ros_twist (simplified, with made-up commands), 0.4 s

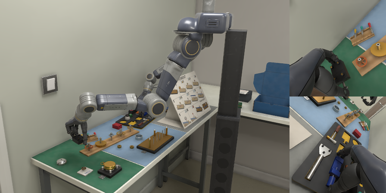R 425 -206 26, 0 0 -100, 10 99 0, 95, tips 15 -8 124, 24 102 125, 6 102 125, -10 41 65, -21 39 59. L 510 439 106, 0 0 -100, -90 43 0, 71, tips 15 0 125, 23 -85 125, 6 -86 125, -10 -43 56, -22 -42 51. Base. Camera -159 1393 666, 33 -90 -30, -94 -35 2

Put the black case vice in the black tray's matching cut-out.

right_twist: {linear: {x: -0.002, y: 0.003, z: 0.020}, angular: {x: 0.00, y: 0.00, z: 0.00}}
right_gripper: {position: 0.095}
right_thumb: {thumb_x: 0.000, thumb_y: 0.000, thumb_z: 0.000}
right_index: {index_x: 0.000, index_y: 0.000, index_z: 0.000}
right_middle: {middle_x: 0.000, middle_y: 0.000, middle_z: 0.000}
right_ring: {ring_x: 0.000, ring_y: -0.002, ring_z: 0.002}
right_little: {little_x: 0.000, little_y: 0.000, little_z: 0.000}
left_twist: {linear: {x: 0.012, y: -0.023, z: 0.002}, angular: {x: 0.00, y: 0.00, z: 0.09}}
left_gripper: {position: 0.056}
left_thumb: {thumb_x: 0.000, thumb_y: 0.000, thumb_z: 0.000}
left_index: {index_x: 0.000, index_y: 0.000, index_z: 0.000}
left_middle: {middle_x: 0.000, middle_y: 0.000, middle_z: 0.000}
left_ring: {ring_x: 0.000, ring_y: 0.000, ring_z: 0.000}
left_little: {little_x: 0.000, little_y: 0.000, little_z: 0.000}
cmd_vel: {linear: {x: 0.000, y: 0.000}, angular: {z: 0.000}}
